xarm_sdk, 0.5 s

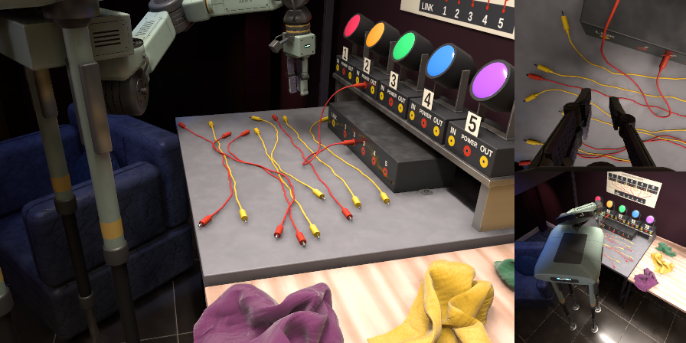R 711 -104 154, 8 -3 -100, -24 -97 1, 26. Base. Camera -224 -979 516, 60 67 -44, 75 -66 0
arm.set_servo_cartesian([710.6, -104.4, 154.0, 179.5, -4.8, -13.8])
arm.set_gripper_position(186)
base.move(0.0, 0.0, 0.0)

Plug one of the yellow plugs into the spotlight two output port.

arm.set_servo_cartesian([840.5, -62.4, 141.2, 179.9, -4.1, -1.1])
base.move(0.1, 0.0, 0.0)
